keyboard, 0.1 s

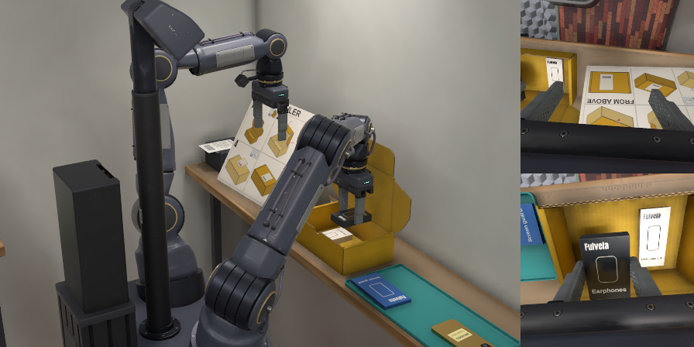R 219 826 1751, 0 100 0, -49 0 87, 54. L 21 662 1924, 0 100 0, -50 0 87, 110. Base. Camera 939, 0 38 93, 100 1 0

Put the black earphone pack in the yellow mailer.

R> f9 x10
